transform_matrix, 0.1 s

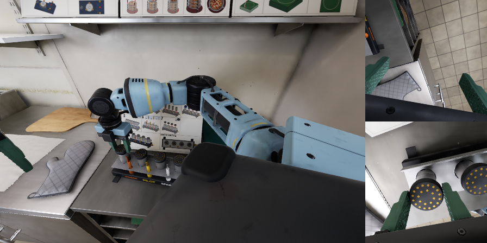R 533 -232 136, 0 0 -100, -91 -41 0, 49. L 431 31 339, 0 0 -100, 0 100 0, 110. Base. Head -55 36. Camera 120 -72 537, 46 -66 -59, -82 -57 0
right matrix: 0.407 -0.913 0.002 0.533 -0.913 -0.407 0.003 -0.232 -0.002 -0.003 -1.000 0.136; gripper: 0.049
left matrix: -1.000 -0.001 0.002 0.431 -0.001 1.000 -0.001 0.031 -0.002 -0.001 -1.000 0.339; gripper: 0.110
base: 0.000 0.000 0.000
head: -0.960 0.629

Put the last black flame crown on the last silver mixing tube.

right matrix: 0.407 -0.913 0.002 0.533 -0.913 -0.407 0.002 -0.232 -0.002 -0.002 -1.000 0.131; gripper: 0.039
head: -0.958 0.629
